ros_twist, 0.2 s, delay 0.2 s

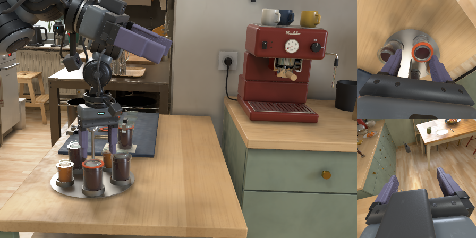R 526 -291 1228, 93 -9 -36, -10 -100 1, 94. L 364 39 921, 0 0 -100, -89 -46 0, 66. Base. Camera 544 -961 1302, 3 96 -28, 100 -1 4

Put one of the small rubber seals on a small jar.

right_twist: {linear: {x: 0.000, y: 0.000, z: 0.000}, angular: {x: 0.00, y: 0.00, z: 0.00}}
right_gripper: {position: 0.094}
left_twist: {linear: {x: 0.102, y: 0.196, z: 0.030}, angular: {x: 0.00, y: 0.00, z: 0.48}}
left_gripper: {position: 0.063}
cmd_vel: {linear: {x: 0.000, y: 0.000}, angular: {z: 0.00}}
